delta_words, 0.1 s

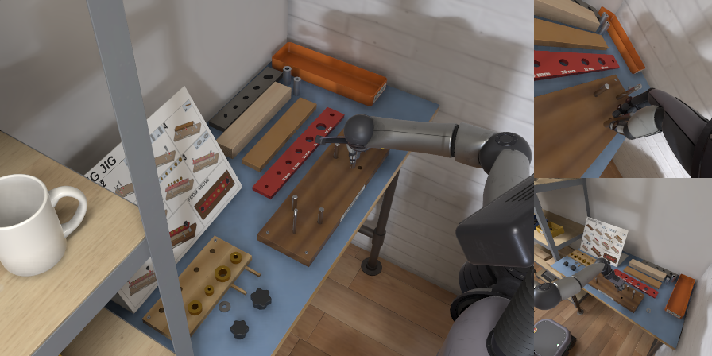R 216 1024 1000, -1 100 0, 29 1 96, 5, tips 13 30 105, 20 47 105, 5 48 105, -8 35 48. Base. Camera 1113, 0 74 67, 100 0 0

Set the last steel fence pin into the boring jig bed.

R right 26 down 17 away 23 cw 5 close 5t499507498i499499499m500495498r500500500 B500500500
